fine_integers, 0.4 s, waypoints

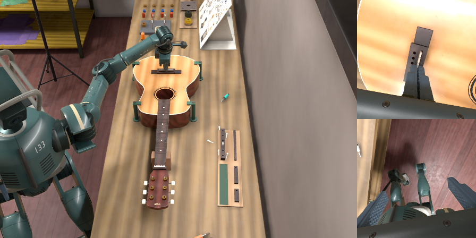R 324 -139 1132, 0 0 -100, 0 -100 0, 110. L -226 714 921, -18 8 -98, 84 -50 -20, 1. Base. Camera 1218 15 2132, -64 34 -69, 48 88 -2
32360,-13928,113153,-31404,4,-9,11000,-22553,71414,92131,-25816,-14802,1767,124,0,0,0

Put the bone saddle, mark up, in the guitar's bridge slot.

32363,-13962,113170,-31399,6,-8,11000,-22253,71655,91883,-26074,-14966,1496,0,-5,-1,-1
